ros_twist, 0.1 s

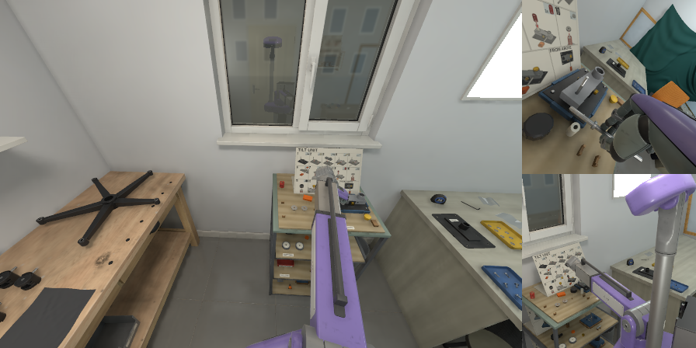R 601 -399 113, 0 1 -100, -28 -96 -1, 4, tips 15 39 121, 23 57 122, 7 58 122, -8 29 64, -17 31 56. Base. Camera 41 150 798, 79 -18 -59, -23 -97 0

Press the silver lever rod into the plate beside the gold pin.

twist: {linear: {x: -0.094, y: -0.235, z: 0.002}, angular: {x: 0.00, y: 0.00, z: 0.00}}
gripper: {position: 0.000}
thumb: {thumb_x: 0.000, thumb_y: 0.000, thumb_z: 0.000}
index: {index_x: 0.000, index_y: 0.000, index_z: 0.000}
middle: {middle_x: 0.000, middle_y: 0.000, middle_z: 0.000}
ring: {ring_x: 0.000, ring_y: 0.000, ring_z: 0.000}
little: {little_x: 0.000, little_y: 0.000, little_z: 0.000}
cmd_vel: {linear: {x: 0.000, y: 0.000}, angular: {z: 0.00}}
